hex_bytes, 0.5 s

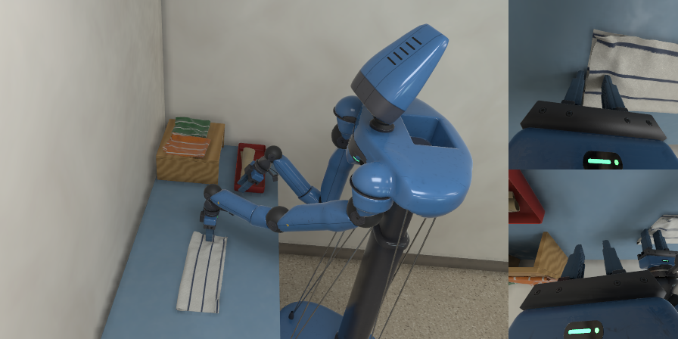R 52 1269 1606, -55 84 2, 12 10 -99, 35. L -71 1391 1407, -2 100 -7, -8 -7 -99, 34. Base. Camera 2245, 5 59 81, 100 -9 0

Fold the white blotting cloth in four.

8008008008008008009F78048357F97CF808819CCC800800800
